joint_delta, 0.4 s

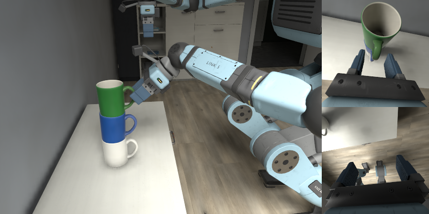R joints 74 34 -71 95 -102 101 -123, 625 -188 377, 0 0 -100, 0 -100 0, 94. L joints 46 31 -64 101 10 -71 64, 672 155 242, 76 0 -65, 0 -100 0, 50. Torso joints 70. Camera 647 842 508, -6 -91 -41, -100 7 -2

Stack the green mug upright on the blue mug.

R501500500500501501500500 L472545492646480411539500 T499
